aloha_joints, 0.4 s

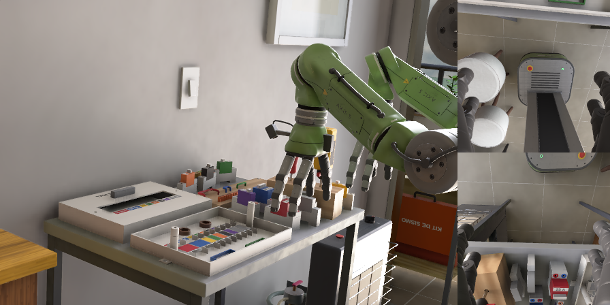R joints -4 -61 94 84 107 162 21, 344 -180 987, 0 0 -100, 0 100 0, 126, tips 18 -74 147, 18 74 147, -18 74 147, -18 -74 147. L joints -18 -48 95 71 108 161 -144, 374 103 987, 0 0 -100, 0 -100 0, 126, tips 18 74 147, 18 -74 147, -18 -74 147, -18 74 147. Torso joints 745. Base. Camera -114 1156 1313, 52 -83 -21, -83 -55 8
[-0.311, -0.846, 1.659, 1.237, 1.888, 2.816, -2.513, 1.00, 0.018, 0.074, 0.147, 0.018, -0.074, 0.147, -0.018, -0.074, 0.147, -0.018, 0.074, 0.147, -0.067, -1.059, 1.647, 1.465, 1.873, 2.833, 0.369, 1.00, 0.018, -0.074, 0.147, 0.018, 0.074, 0.147, -0.018, 0.074, 0.147, -0.018, -0.074, 0.147, 0.745, 0.000, 0.000, 0.000]

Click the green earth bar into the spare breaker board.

[-0.311, -0.829, 1.615, 1.258, 1.904, 2.799, -2.498, 0.90, 0.018, 0.062, 0.147, 0.018, -0.062, 0.147, -0.018, -0.062, 0.147, -0.018, 0.062, 0.147, -0.067, -1.058, 1.646, 1.465, 1.873, 2.833, 0.369, 0.90, 0.018, -0.062, 0.147, 0.018, 0.063, 0.147, -0.018, 0.063, 0.147, -0.018, -0.063, 0.147, 0.745, 0.000, 0.000, 0.000]
